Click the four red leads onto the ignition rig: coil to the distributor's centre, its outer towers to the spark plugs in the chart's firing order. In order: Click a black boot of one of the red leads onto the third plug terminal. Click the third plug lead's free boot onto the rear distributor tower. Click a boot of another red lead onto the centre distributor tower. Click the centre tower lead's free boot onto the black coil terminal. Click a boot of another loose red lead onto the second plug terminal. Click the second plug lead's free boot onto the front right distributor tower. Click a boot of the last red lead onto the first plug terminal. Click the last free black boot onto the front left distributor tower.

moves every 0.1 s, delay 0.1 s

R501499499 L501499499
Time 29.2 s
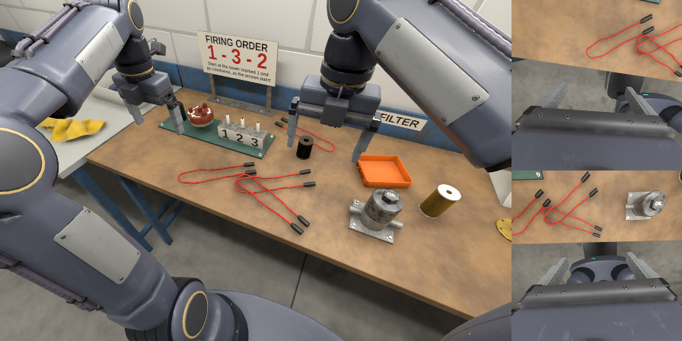C548 R531569323500600500594500465110e566535258 L439581358500600500594500465110e433536281 E520548

R501497499 L500497499
R500493499e500493500 L500492498e500493500
R500486498e500485499 L501485498e500485499
R501479498e500480500 L501479498e500480500
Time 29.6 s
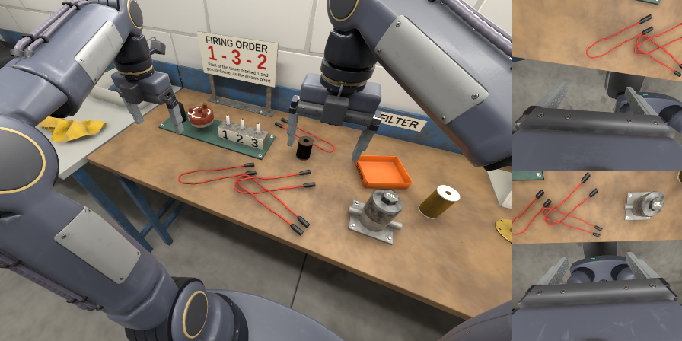C548 R531569323500600500594500465110e565536258 L439580358500600500594500465110e433536281 E520548

R501474498e499479501 L501474499e500479501
R501474499e499479502 L500474499e500479501
R500476499e499479501 L500476499e500479501
R500478499e500479500 L501477499e500478500
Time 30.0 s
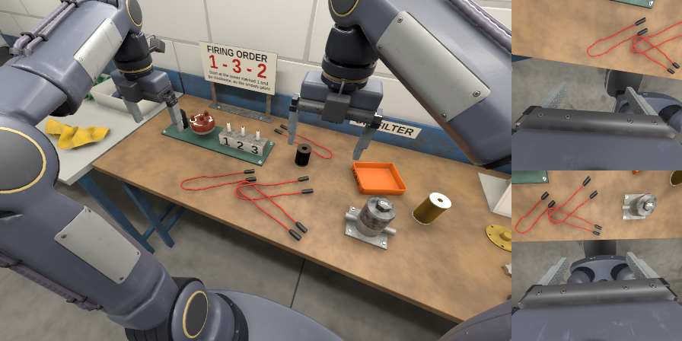C548 R531568323500600500594500465110e565537258 L439579358500600500594500465110e433537281 E520548

R500479498e501478500 L501478498e500478500
R501478498e501479500 L501478498e500479500
R501476498e500478500 L500476499e500478500
R501479499e500479500 L500478499e500479500
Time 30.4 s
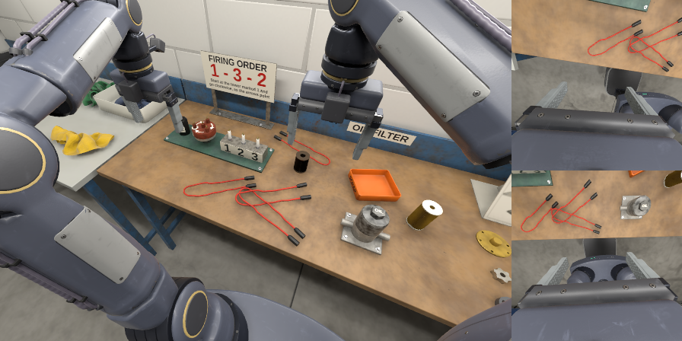C548 R531567323500600500594500465110e565537258 L439579358500600500594500465110e433537281 E520548

R501479499e500479500 L501478499e500479500
R501480498e500479500 L501480498e500479500
R500480498e501478499 L501481498e500478499
R500485498e502479498 L500485498e500479499
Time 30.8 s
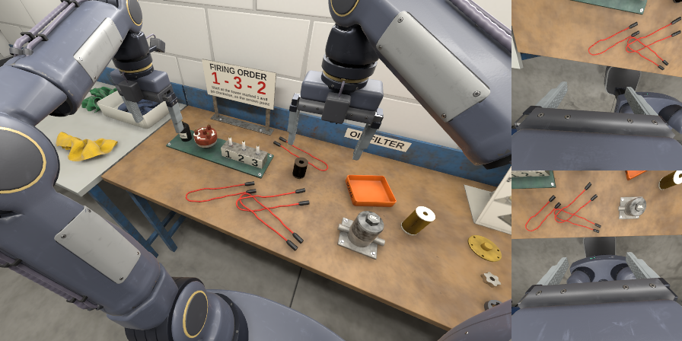C548 R531568323500600500594500465110e565537258 L439579358500600500594500465110e433537281 E520548

L500492499
hold
hold
hold
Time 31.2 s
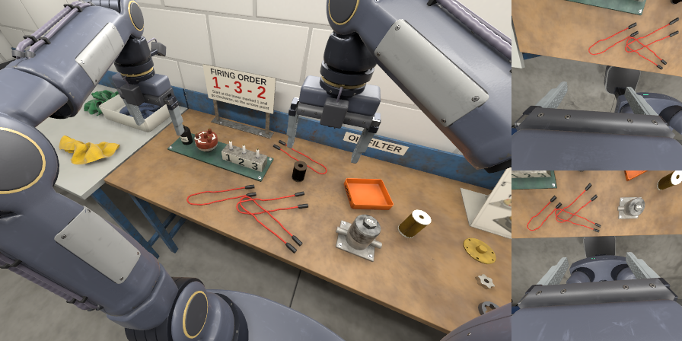C548 R531570323500600500594500465110e566535257 L439581358500600500594500465110e433535281 E520548

hold
B501502500
B503508501
B508518501
B513530502
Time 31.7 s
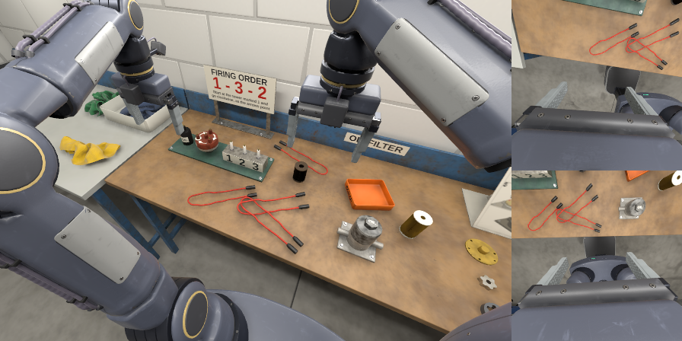C548 R530569323500600500594500465110e565535257 L439580358500600500594500465110e433536281 E520548

B517540503
B520549504
R498499500 B523555504
B524558504
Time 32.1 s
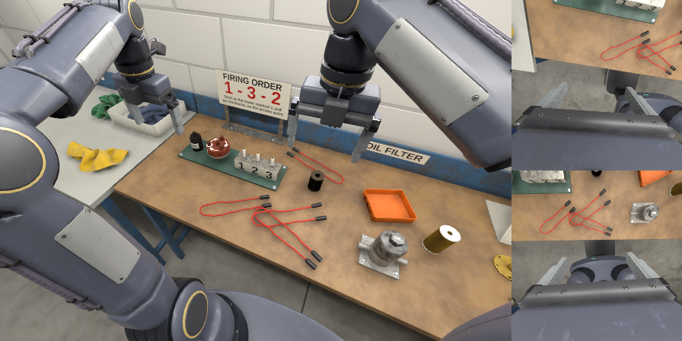C548 R530569323500600500594500465110e565535258 L439581358500600500594500465110e433536281 E520548

B525560504
B525559504
B524557504
B522553504
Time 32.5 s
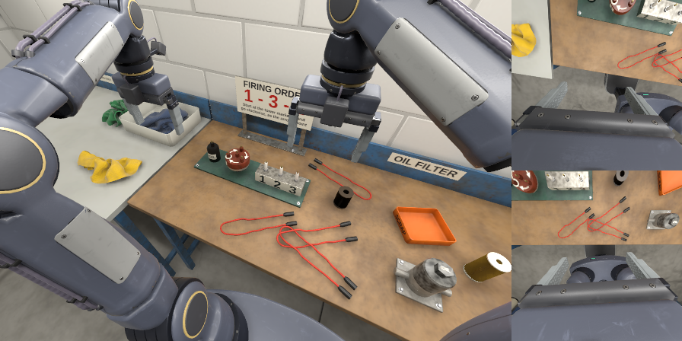C548 R531569323500600500594500465110e568535255 L439581358500600500594500465110e436536279 E520548

B520547503
L502498497 B517539502
B512528502
B508518502
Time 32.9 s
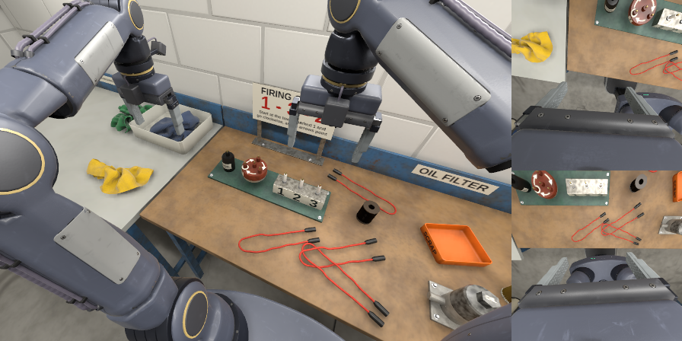C548 R531569323500600500594500465110e568535255 L439581357500600500594500465110e435536279 E520548

hold
hold
B500500500
E490504
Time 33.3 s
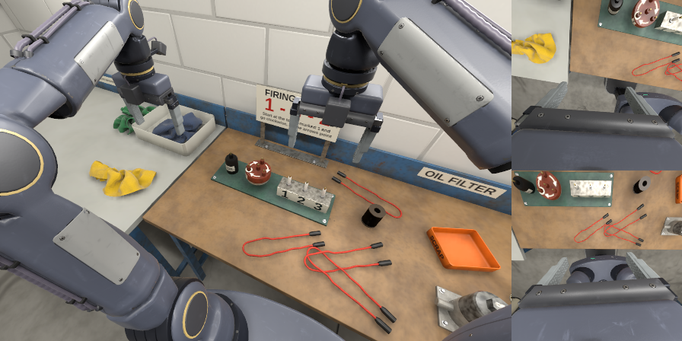C548 R531569323500600500594500465110e566535257 L439580357500600500594500465110e433536281 E520548

E466515
E439527
E423534
E430530
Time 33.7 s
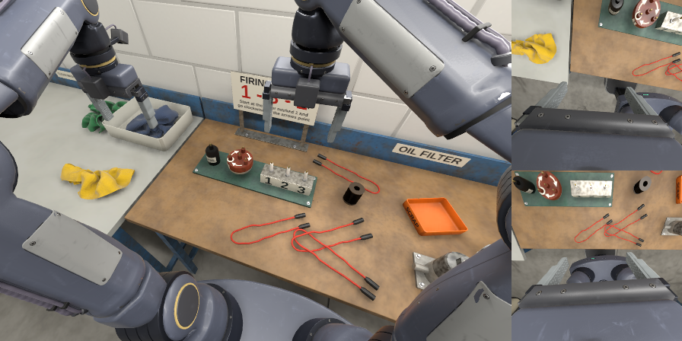C552 R515568328500600500598500480110e560534268 L419579348500600500598500480110e426534271 E512551

hold
hold
hold
hold
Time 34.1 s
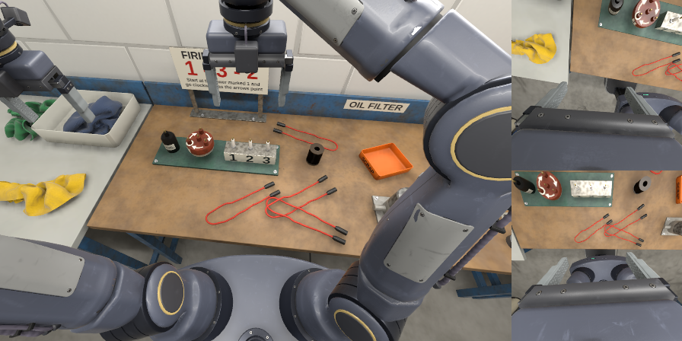C557 R496566331500600500600500499110e551532281 L398577332500600500600500499110e419532257 E500556

hold
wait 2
R502504503500503500500 L498503501501499500500
R504509508499506500500 L495509504501497500500
R507518517497512501500 L490519509502495500500
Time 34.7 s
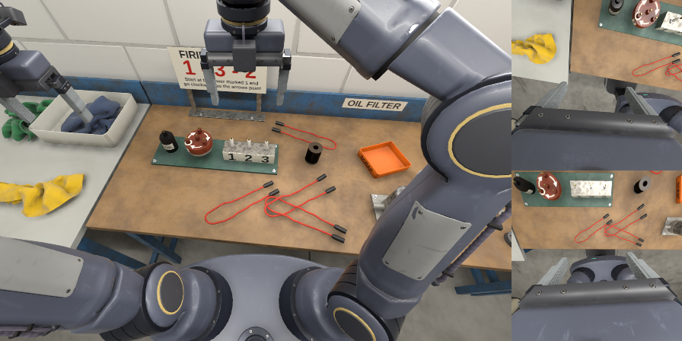C557 R495566331500600500600500498110e551532282 L397578332500600500600500500110e419532257 E500556

R509526525496517501500 L485528513503493500500
R511534533495522501500 L480536517503491501500
R512539538495525501460 L475542519504489501500
R513541540495527502460 L474545521505489501500
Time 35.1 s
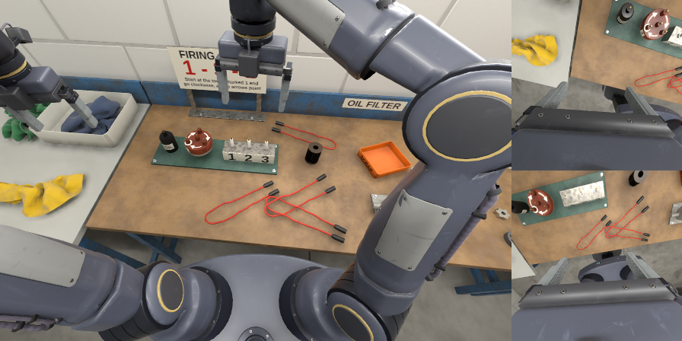C557 R498577342499600494597500475110e550535287 L390589337500600503599500510110e417533262 E500556

R513540539495527503460 L474544521505489501500
R514541539496527504460 L474544521504489501500
R513540539496526504460 L475543521504489502500
R513541540496527504461 L478539518504490502500
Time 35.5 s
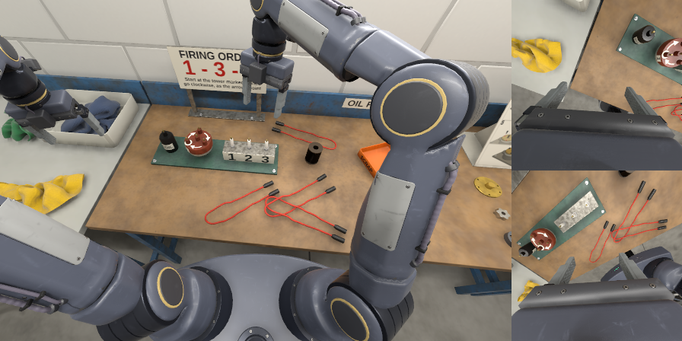C557 R503593357493599489582500443083e549541298 L380606345498600509597500524110e414537271 E500556

R513540540497526504500 L482531515504492501500
R513540539498526505500 L488520510503494501500
R513540539498526505500 L493512505
R513540539498527506500 L497505502501498501500
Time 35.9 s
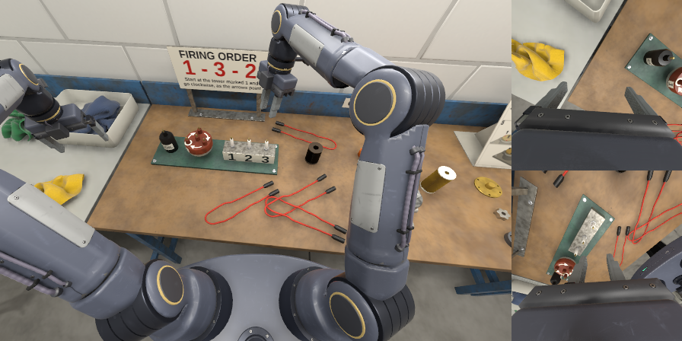C557 R509613376481597488550500413037e549550310 L371623353495599513592500538110e410541279 E500556

R513540540499526506500
R512540539500526506500
R512541539500527506500
R512542537501526506500
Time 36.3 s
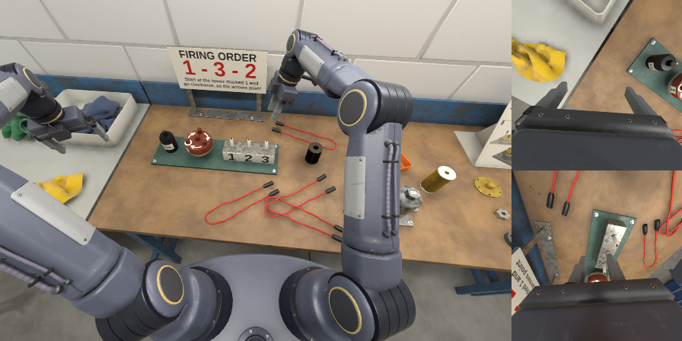C557 R514631394469595496513500401037e550563320 L369625354494599514592500540110e410542280 E500556

R512545536501526506500
R509543530502524505500
R507543524502521504500
R506537517502516503500
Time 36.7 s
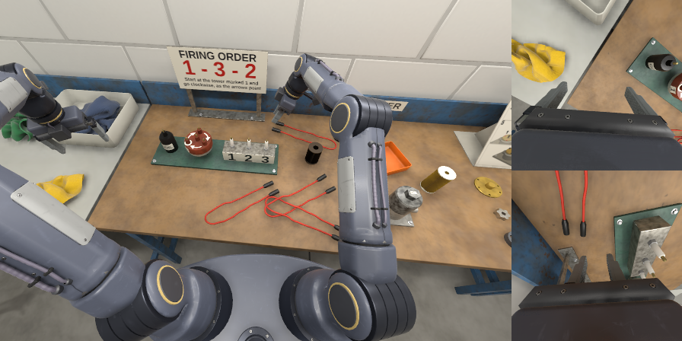C557 R518647407463593507479499402037e552577328 L369624354494599514592500540110e409542280 E500556

R504529510502510502500
R502519504
R500511501
R500504500500500500500
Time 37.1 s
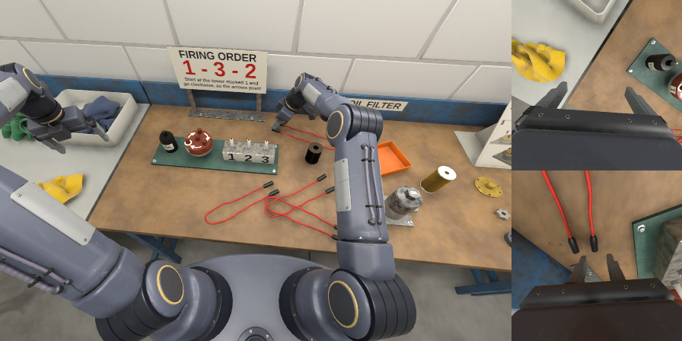C557 R520662414462591517459500409037e552584331 L369624354494599514592500540110e410542280 E500556

hold
R501499498
hold
hold
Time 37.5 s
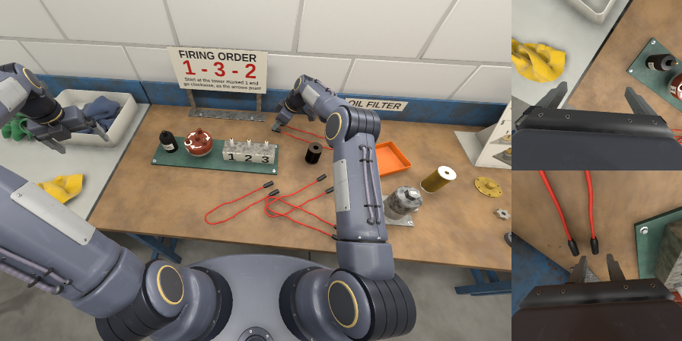C557 R520664415462591517459500409037e552585331 L369624354494599514592500540110e410542280 E500556

hold
R501498498
L502498498
R501498498
hold
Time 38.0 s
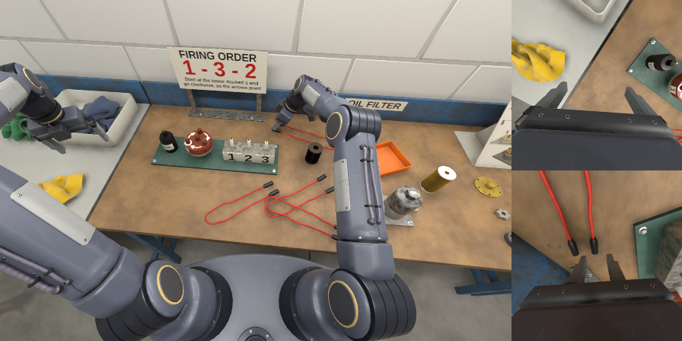C557 R520664414462591517459500409037e552584331 L369624354494599514592500540110e410542280 E500556

hold
hold
R503506498501500501500
R505513498
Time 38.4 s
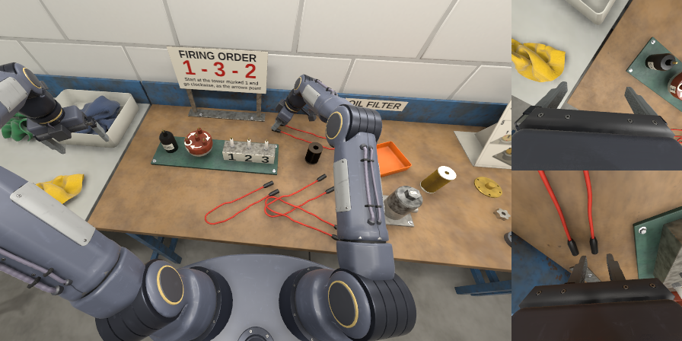C557 R520664414462591517459500409037e552584331 L370624354494599514592500540110e410542280 E500556

R505516498
R503515499
R501510499
hold
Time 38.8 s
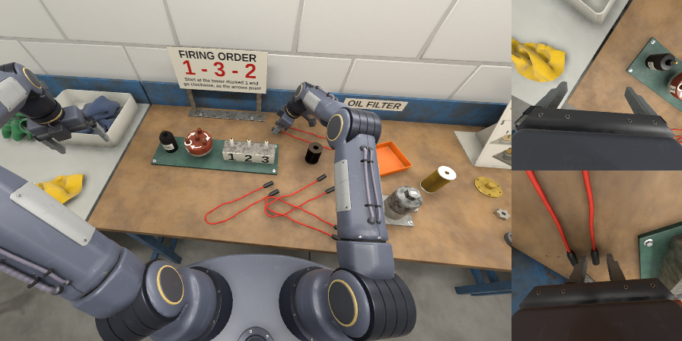C557 R521670414461590518459500409037e554587332 L370624354494599514592500540110e410542280 E500556

hold
hold
R501500498
R501502498
R501503499
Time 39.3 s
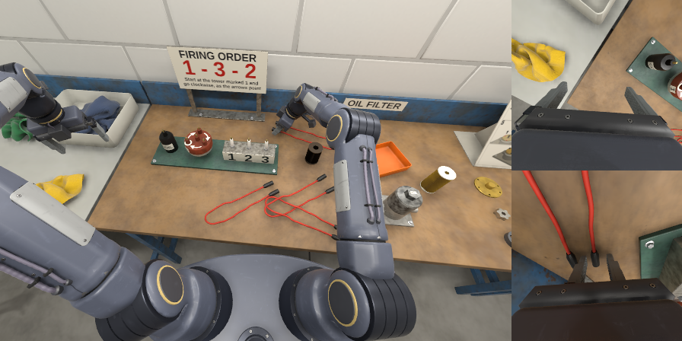C557 R521671414461590518459500409037e554588332 L370624354494599514592500540110e410542280 E500556

R501504499
R501504499
R501499499
hold
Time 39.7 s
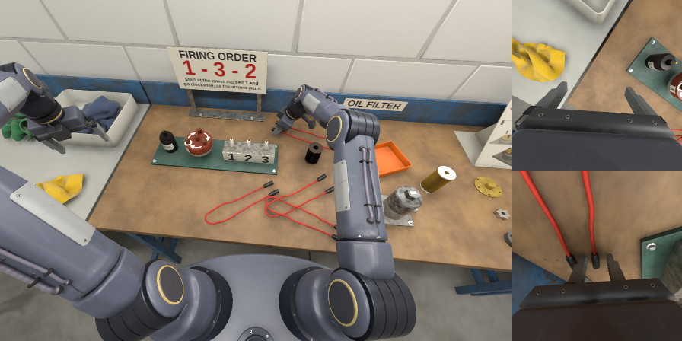C557 R521672414461590518459500409037e554588332 L370624354494599514592500540110e410542280 E500556

hold
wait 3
R500499498500500500463
hold
hold
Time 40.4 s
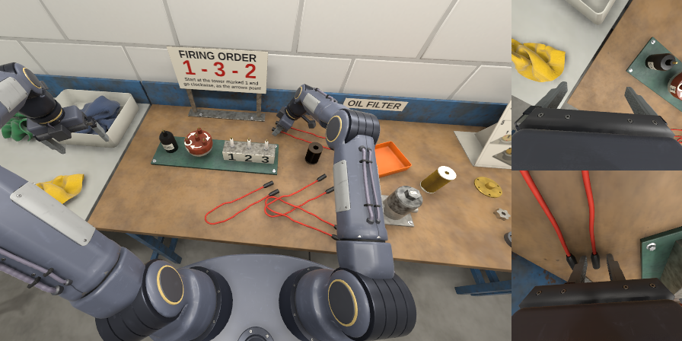C557 R521672414461590518459500409037e554588332 L370624354494599514592500540110e410542280 E500556

hold
hold
hold
hold
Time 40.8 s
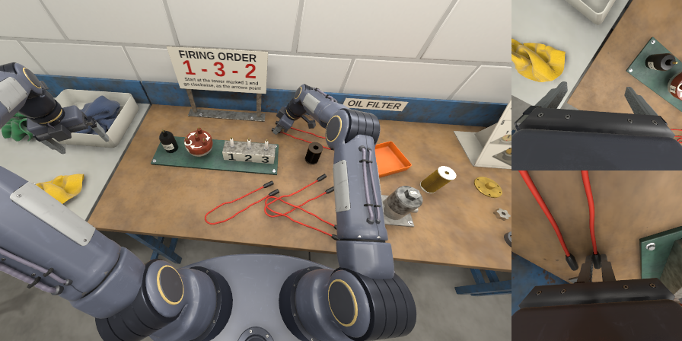C557 R521672414461591518459500409015e554588332 L370624354494599514592500540110e410542280 E500556

hold
R501496498
R502491497
R503481494500499499500
R505472490499498496500
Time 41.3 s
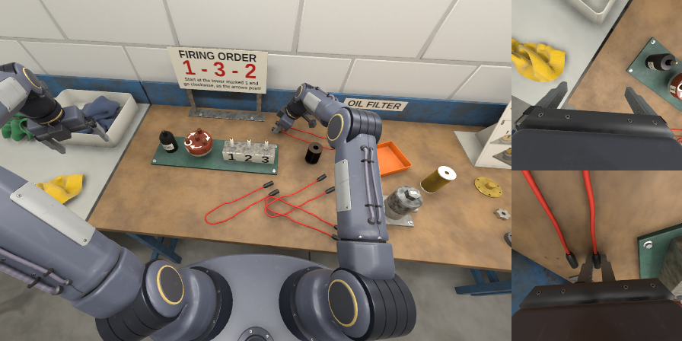C557 R522670413461591518459500409014e554587331 L370624354494599514592500540110e410542280 E500556

R509462485497495492500
R512455482495491488500
R513454482495487485500
R513457483495484483500
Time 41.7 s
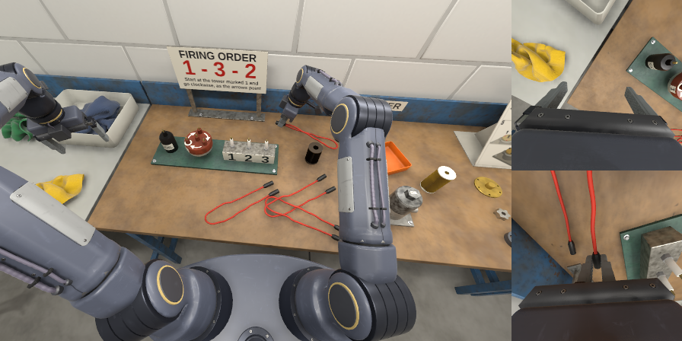C557 R525654408472596510468501405014e552576327 L370624354494599514592500540110e410542280 E500556

R511461485496480483500
R508465489498477484500
R507468491500476484500
R506470491501476484500
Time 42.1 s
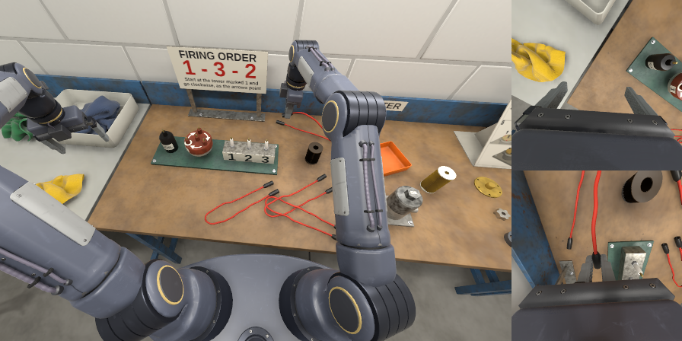C557 R529638402495600501499501400014e545570324 L370624354494599514592500540110e410542280 E500556

R506470492502475485500
R506470493503475486500
R506471494504475488500
R505472495504474490500
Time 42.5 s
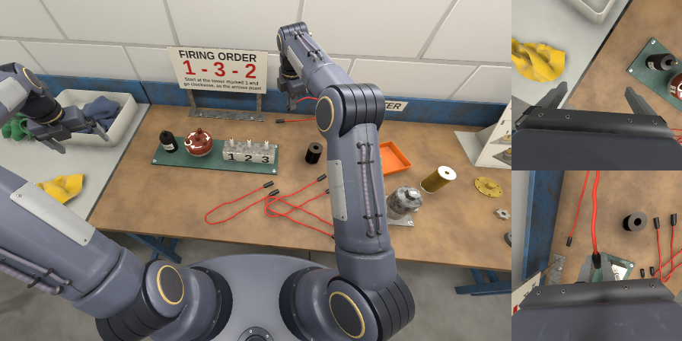C557 R531625400515599507535501406015e540563320 L370624354494599514592500540110e410542280 E500556

R505473497505473491500
R506473498505473492500
R506473498506473494500
R505473498507473495500
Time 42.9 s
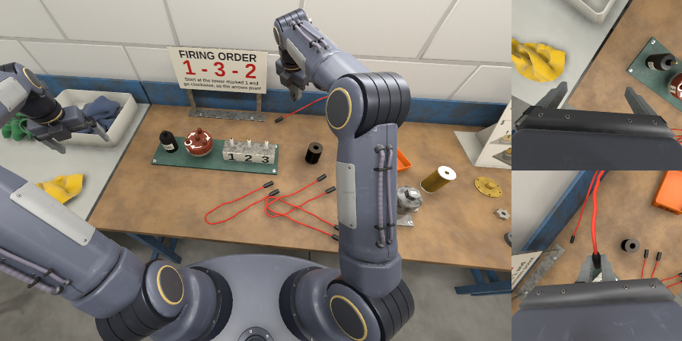C557 R534614399522595521569500428015e541553312 L370624354494599514592500540110e410542280 E500556

R505472498507473495500
R505473498508473495500
R505473499509473496500
R506470498510473497500
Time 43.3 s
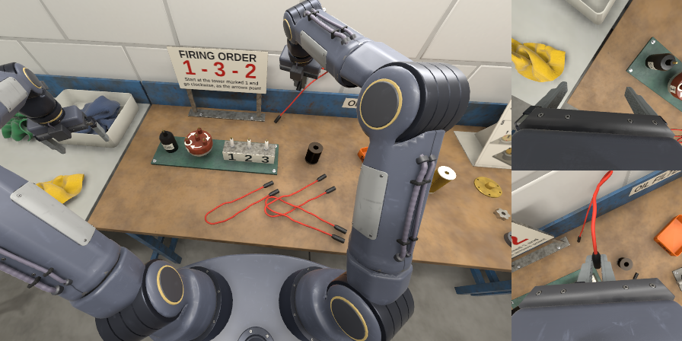C557 R535603399516590540592501461015e547544302 L370624354494599514592500540110e410542280 E500556

R509463496512476497500
R512458494515480498500
R515448492520482499500
R517443489523485500500
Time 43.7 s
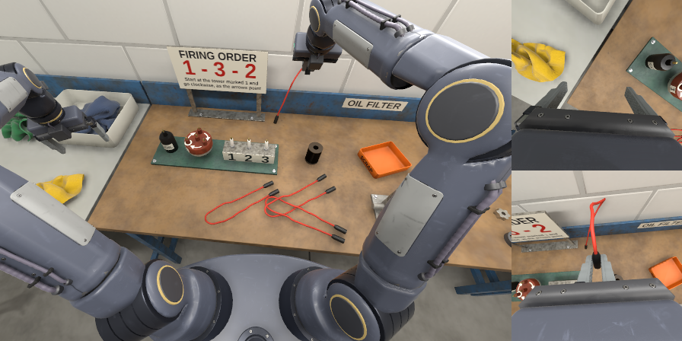C557 R539586397503580560600501494015e558536289 L370624354494599514592500540110e410542280 E500556

R515447483522488501500
R512455476519489501500
R506470464513490501500
R500484453508492501500
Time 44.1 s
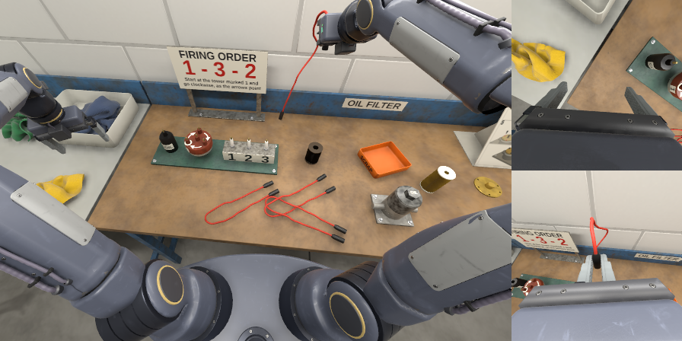C557 R544567391491560579599501511015e571531269 L370624354494599514592500540110e410542281 E500556

R496495444504493501500
R491501439502492500500
R484506443501491500500
R476509452501490501500
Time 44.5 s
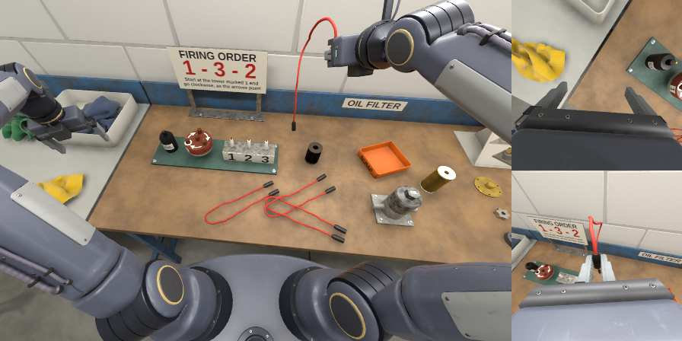C557 R541564366480553582597500524015e580532247 L370624354494599514592500540110e409542281 E500556

R464512465501488501500
R452514476502486502500
R443515486503485502500
R438516491504484502500
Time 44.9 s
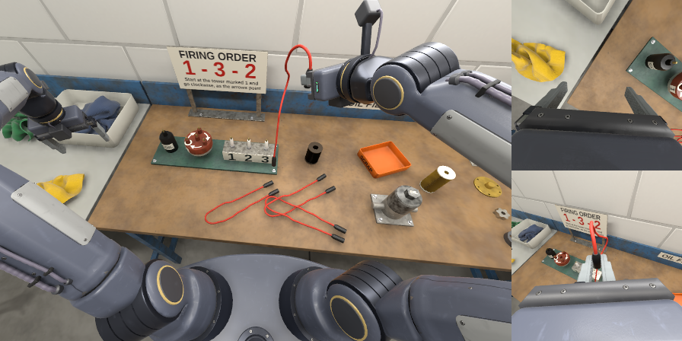C557 R524569353464550579591500541015e584535238 L370624354494599514592500540110e409542281 E500556

R438516493504484502500
R440517492504484503500
R449521493503486503500
R462526496502489502500
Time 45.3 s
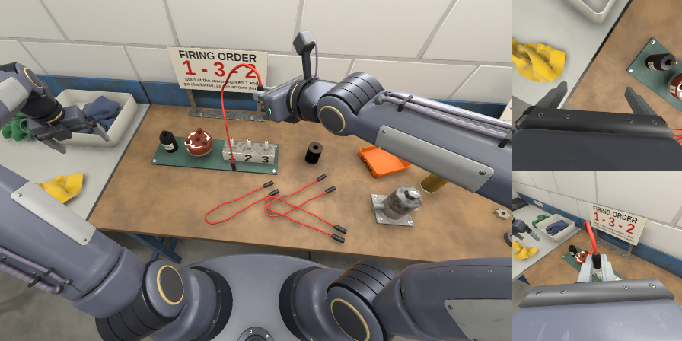C557 R501576350447545572581500559015e580532248 L370624354494599514592500540110e410542281 E500556

R478533499501493502500
R492538502501497501500
R504543506501501501500
R511547510500505500500
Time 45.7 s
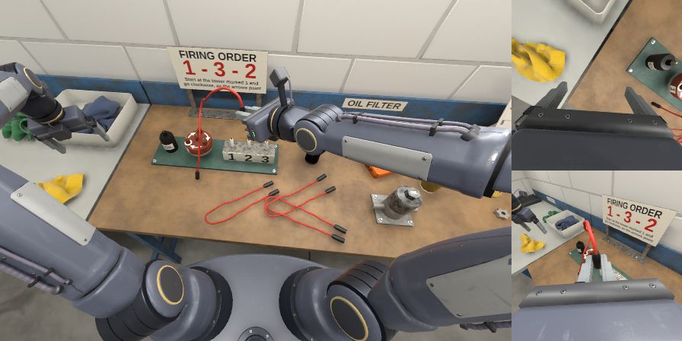C557 R490592351439543567574500568015e574531259 L370624354494599514592500540110e410542281 E500556

R517551515500510500500
R522552519500514500500
R527551524500517500500e468506542
R530547528500519500500e468511545
